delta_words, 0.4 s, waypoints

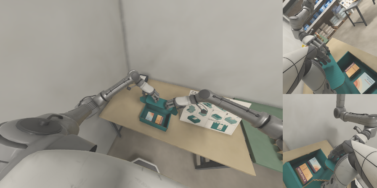R 238 615 381, -23 96 18, -97 -23 1, 71, tips 12 8 134, 25 94 135, 6 95 135, -12 95 131. L 68 595 459, 21 98 4, -85 16 51, 94, tips 10 4 134, 25 -105 136, 7 -106 135, -12 -108 131. Base. Camera 1613, 0 76 65, 100 0 0

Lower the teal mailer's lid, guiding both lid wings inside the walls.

R down 2 tipaway 0 close 1t500500500i500500500m500500500r500500500 L left 20 up 13 away 12 cw 11 tipright 1 close 18t502491500i500507500m500508500r500511500
